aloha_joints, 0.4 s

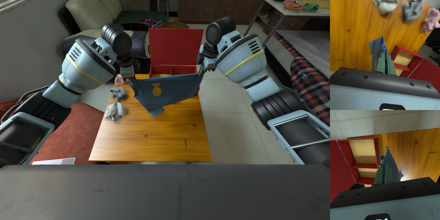R joints 96 17 -43 69 45 -104 -66, 668 -185 835, 17 2 -99, -98 -13 -17, 3. L joints 96 22 -53 84 53 -105 -37, 618 152 832, 17 0 -98, 98 13 17, 4. Torso joints 331. Base. Head 0 58. Camera 207 0 1217, 53 0 -85, 0 -100 0
[1.669, 0.379, -0.919, 1.468, 0.923, -1.828, -0.638, 0.03, 1.674, 0.294, -0.746, 1.211, 0.786, -1.817, -1.152, 0.03, 0.331, 0.000, 0.000, 0.000, -0.001, 1.014]

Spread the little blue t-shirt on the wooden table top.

[1.721, 0.331, -0.934, 1.413, 0.892, -1.798, -0.682, 0.01, 1.680, 0.333, -0.720, 1.249, 0.776, -1.805, -1.131, 0.01, 0.331, 0.000, 0.000, 0.000, 0.000, 1.014]
